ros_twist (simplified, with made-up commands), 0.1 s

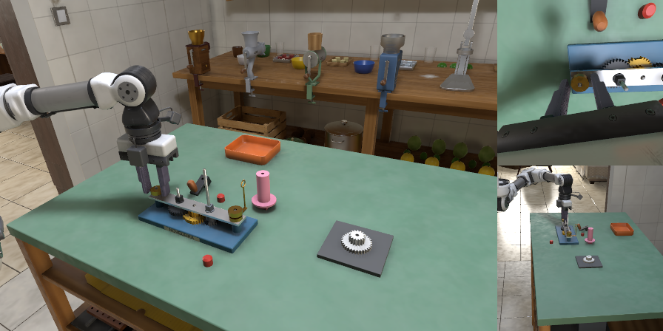R 595 -62 60, 0 1 -100, 1 -100 -1, 35. Base. Camera 51 -495 458, 82 33 -47, 34 -94 -6

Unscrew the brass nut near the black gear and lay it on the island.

twist: {linear: {x: 0.000, y: -0.003, z: -0.009}, angular: {x: 0.05, y: 0.07, z: -2.24}}
gripper: {position: 0.035}
cmd_vel: {linear: {x: 0.000, y: 0.000}, angular: {z: 0.00}}
